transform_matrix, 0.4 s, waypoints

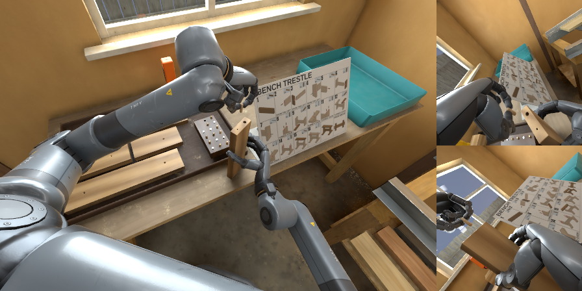R 489 64 1005, 38 93 2, 93 -38 1, 63, tips 17 7 124, 27 87 125, 6 87 124, -16 87 121. L 521 78 1132, 7 -2 -100, -88 48 -8, 0, tips 17 -36 107, 25 -54 109, 6 -45 63, -14 -42 57. Base. Camera 120 21 1499, 57 17 -80, 29 -96 0
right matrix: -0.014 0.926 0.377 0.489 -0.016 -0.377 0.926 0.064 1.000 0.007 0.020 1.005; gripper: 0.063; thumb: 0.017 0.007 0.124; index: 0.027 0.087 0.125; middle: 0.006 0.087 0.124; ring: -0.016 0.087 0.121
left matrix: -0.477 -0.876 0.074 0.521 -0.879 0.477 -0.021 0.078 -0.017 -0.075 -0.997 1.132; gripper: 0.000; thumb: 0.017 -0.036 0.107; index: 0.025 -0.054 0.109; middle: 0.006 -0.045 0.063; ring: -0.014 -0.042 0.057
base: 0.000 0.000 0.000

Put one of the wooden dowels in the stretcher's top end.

right matrix: -0.006 0.927 0.375 0.489 -0.007 -0.375 0.927 0.064 1.000 0.003 0.009 0.999; gripper: 0.048; thumb: 0.019 0.055 0.111; index: 0.025 0.059 0.121; middle: 0.006 0.070 0.122; ring: -0.016 0.079 0.121
left matrix: -0.504 -0.860 0.072 0.509 -0.863 0.504 -0.031 0.062 -0.010 -0.078 -0.997 1.124; gripper: 0.001; thumb: 0.018 -0.040 0.105; index: 0.025 -0.048 0.106; ring: -0.013 -0.042 0.057
base: 0.000 0.000 -0.001
